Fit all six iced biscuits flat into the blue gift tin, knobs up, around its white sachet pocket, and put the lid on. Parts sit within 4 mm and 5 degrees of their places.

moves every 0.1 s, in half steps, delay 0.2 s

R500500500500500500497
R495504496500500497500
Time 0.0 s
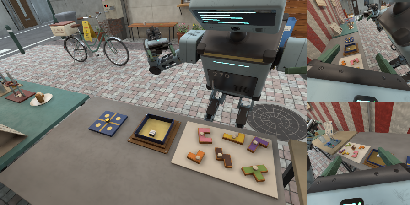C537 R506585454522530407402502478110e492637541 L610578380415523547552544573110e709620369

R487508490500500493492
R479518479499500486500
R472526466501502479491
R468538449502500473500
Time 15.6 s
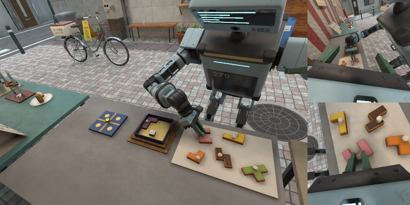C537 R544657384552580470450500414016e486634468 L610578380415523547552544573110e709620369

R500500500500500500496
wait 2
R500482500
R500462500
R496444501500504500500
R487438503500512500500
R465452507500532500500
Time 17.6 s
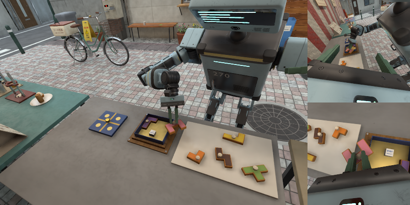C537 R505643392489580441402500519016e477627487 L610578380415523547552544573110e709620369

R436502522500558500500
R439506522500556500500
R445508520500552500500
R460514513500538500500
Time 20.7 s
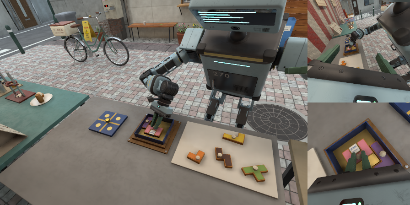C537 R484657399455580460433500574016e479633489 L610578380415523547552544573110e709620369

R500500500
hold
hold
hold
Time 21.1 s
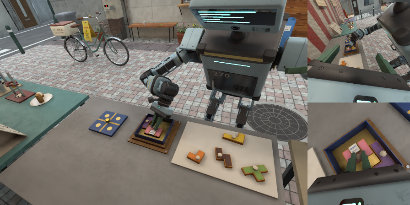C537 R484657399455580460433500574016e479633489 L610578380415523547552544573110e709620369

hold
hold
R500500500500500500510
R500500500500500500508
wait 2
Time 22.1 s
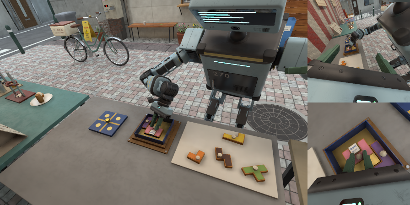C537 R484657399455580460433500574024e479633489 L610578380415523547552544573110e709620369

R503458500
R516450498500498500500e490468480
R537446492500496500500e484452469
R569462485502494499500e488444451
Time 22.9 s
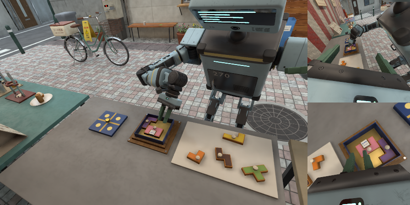C537 R506643395458580457428500570044e477617473 L610578380415523547552544573110e709620369

R620502478502488499500e538428405
R618502477502488499500e550438408
R618502477502490499500e563452408
R620502476502490499500e573454411
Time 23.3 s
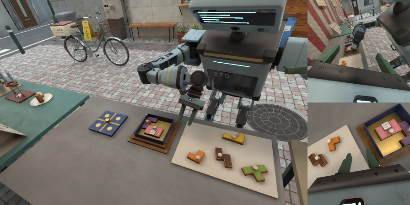C537 R532644389462581455423500564043e485602452 L610578380415523547552544573110e709620369

R618502477502490499500e582468419
R621502477500488497500e588462427
R617504478500488497500e592472436
R607512475500490500500e590498446
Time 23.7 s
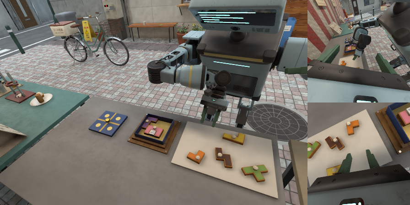C537 R555644385465581453419500558043e504593433 L610578380415523547552544573110e709620369

R593522474500492500500e581514458
R557530476502494499500
R521534481
R501522489499498498500
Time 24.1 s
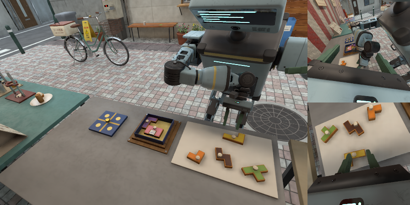C537 R577648379469581451415499553043e521595424 L610578380415523547552544573110e709620369

hold
hold
hold
hold
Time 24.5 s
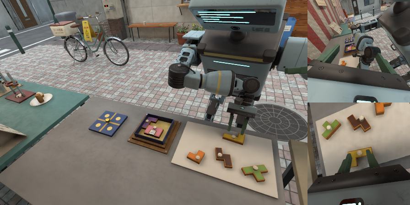C537 R578652377470581450415500552043e521596423 L610578380415523547552544573110e709620369

R495512494
R491522489
R491524489
R493518490500500500488
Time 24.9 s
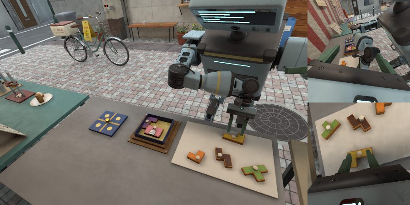C537 R577655375470581450415500552043e520598424 L610578380415523547552544573110e709620369

R496512495
R499506498
hold
hold
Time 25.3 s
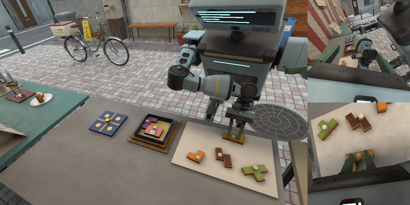C537 R576657374470581450415500552031e520599424 L610578380415523547552544573110e709620369

R500500500500500500482
hold
hold
hold
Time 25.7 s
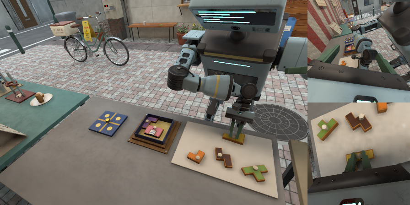C537 R576657374470581450415500552017e520599424 L610578380415523547552544573110e709620369

R502500499500500500496
hold
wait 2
R498482501
R498462501
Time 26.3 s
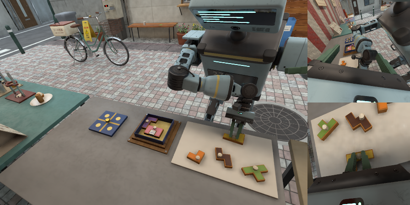C537 R576657374470581450415500552017e520599424 L610578380415523547552544573110e709620369

R491444502
R477438503
R441456505500498500500
R406480509500496500500e415478548
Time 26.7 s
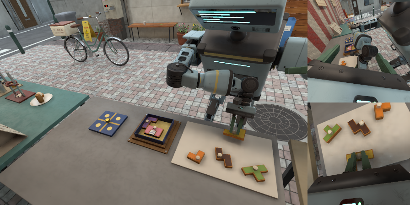C537 R572645375470581450414500552017e517594425 L610578380415522547552544573110e709620369

R387494511500496500500
R383498512500496500500
R385500511
R383500512500498500500e421494584
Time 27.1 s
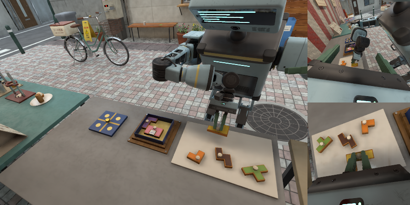C537 R548643377472581449413500549017e497591438 L610578380415522547552544573110e709620369

R383500512500496500500
R383498512500496500500
R383502512501496502500
R385498511498496501500e453498589
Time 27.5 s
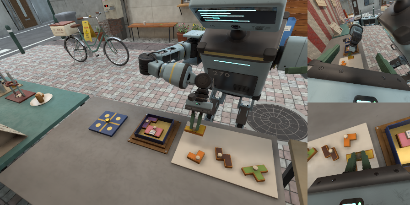C537 R522643380473582449412500547017e481591457 L610578380415522547552544573110e709620370

R383498512498496501500e460498589
R387498511e470502579
R393502509500498500500e479504567
R408508508500496500500e484506558
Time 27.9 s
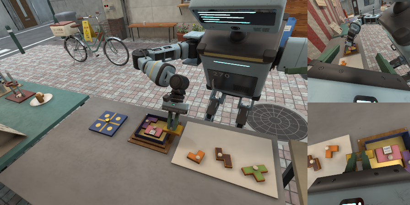C537 R500643383474581448410500544017e473591476 L610578380415523547552544573110e709620369

R439514506e491506537
R470520503
R488516501
R494508499
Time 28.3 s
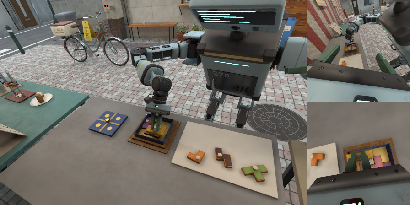C537 R485647384475581448410500543017e471592484 L610578380415523547552544573110e709620369

hold
hold
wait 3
R502502499
R502504496
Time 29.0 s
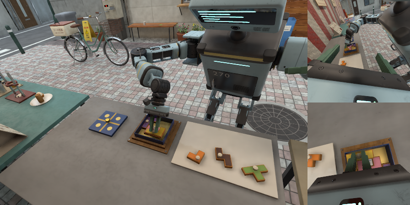C537 R485647384475581448410500543017e471593484 L610578380415523547552544573110e709620369

R501508494
R501510494
R500510497
R500510497
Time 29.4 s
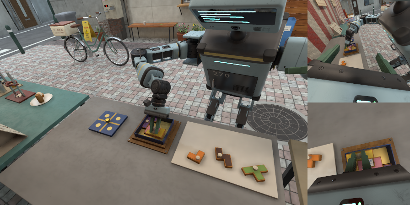C537 R485649383475581448410500543017e471594483 L610578380415523547552544573110e709620369

R502510496
R502510496
R500510497
R500512500
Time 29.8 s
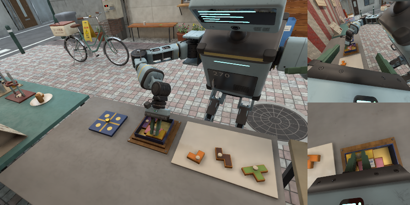C537 R485651382475581448410500543017e471595482 L610578380415523547552544573110e709620369

R500512500
R500510500
R500510500
R500510500
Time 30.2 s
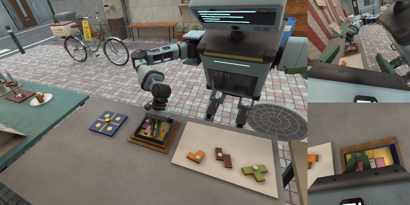C537 R485654382475581447410500543017e471596482 L610578380415523547552544573110e709620369

R502512499
R502512499
R500510500
R500510500
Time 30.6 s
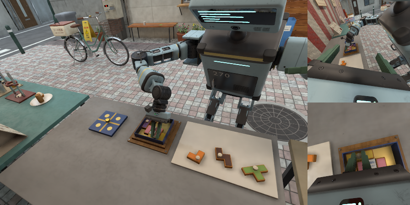C537 R485656382475581448410500543017e471597482 L610578380415523547552544573110e709620369

R500510500
R500500500
hold
R500500500
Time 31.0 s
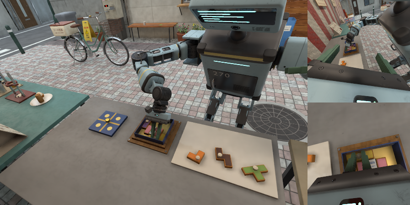C537 R485657382475581447410500543017e471598482 L610578380415523547552544573110e709620369

hold
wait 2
R500500500500500500510
R500500500500500500508
hold
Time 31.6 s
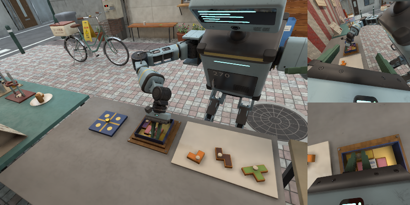C537 R485657382475581447410500543025e471598482 L610578380415523547552544573110e709620369

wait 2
R501492502
R502482503
R501468504
R505458504
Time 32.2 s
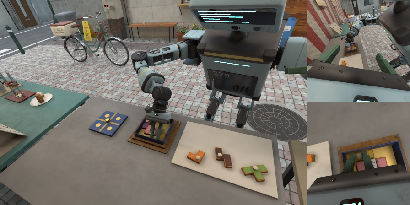C537 R485656382475581447410500543025e471597482 L610578380415523547552544573110e709620369

R520450497500496500500
R539450488502492499500
R568468470502486499500e513478455
R595490457504482499519e522484430
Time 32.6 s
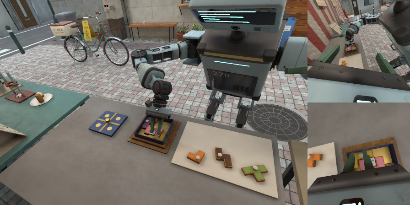C537 R489646382476581447409500541025e471593481 L610578380415523547552544573110e709620369

R606502451504480499500e527494424
R608502450502480499500e533500422
R609502451502478499500e539500422
R610502453504478499500e546502419
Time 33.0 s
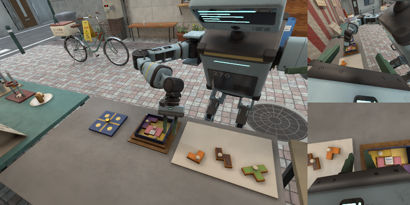C537 R509644373484583446404500528044e477591465 L610578380415523547552544573110e709620369

R609502451504480499500e550498424
R609504451502478499500
R609500451502478499500
R607502453503480500500
